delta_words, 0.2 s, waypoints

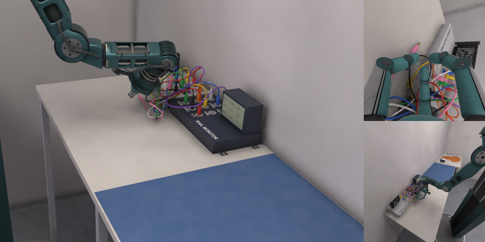R -94 607 1443, -12 55 83, 67 -57 48, 21, tips 0 -19 153, 16 9 153, -16 9 153. Base. Camera 677, 3 45 89, 100 -6 0

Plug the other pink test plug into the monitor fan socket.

R left 2 down 7 away 12 tipnear 3 tipleft 1 close 12t500504499i495497498m505497498 B500500500
